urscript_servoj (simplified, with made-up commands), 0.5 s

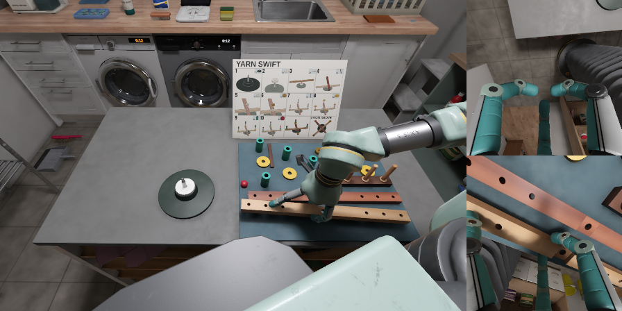R joints 91 77 -123 140 -140 83 -19, 271 -341 63, 0 0 -100, -46 -89 0, 85, tips 0 -105 133, 21 8 149, -21 8 149. L joints 120 65 -106 123 -111 114 -69, 381 318 294, 0 0 -100, 3 -100 0, 22, tips 0 19 133, 17 -10 133, -16 -10 133. Torso joints 448. Base. Head -24 50. Camera 95 -31 630, 59 -26 -77, -40 -92 0
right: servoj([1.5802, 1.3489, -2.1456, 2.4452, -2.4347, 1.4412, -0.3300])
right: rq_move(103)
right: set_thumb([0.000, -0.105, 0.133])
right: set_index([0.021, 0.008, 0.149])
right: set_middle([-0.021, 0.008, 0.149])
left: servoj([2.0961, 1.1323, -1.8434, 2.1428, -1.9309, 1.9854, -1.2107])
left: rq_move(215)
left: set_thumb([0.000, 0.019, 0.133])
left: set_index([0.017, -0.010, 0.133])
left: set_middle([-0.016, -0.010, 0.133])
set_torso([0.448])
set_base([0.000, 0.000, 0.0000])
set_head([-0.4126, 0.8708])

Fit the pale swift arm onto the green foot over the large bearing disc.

right: servoj([1.6046, 1.3553, -2.1346, 2.4622, -2.4190, 1.4737, -0.3435])
right: rq_move(130)
right: set_index([0.005, 0.004, 0.143])
right: set_middle([-0.006, 0.006, 0.143])
left: set_index([0.017, -0.009, 0.133])
set_base([0.000, 0.000, -0.0001])
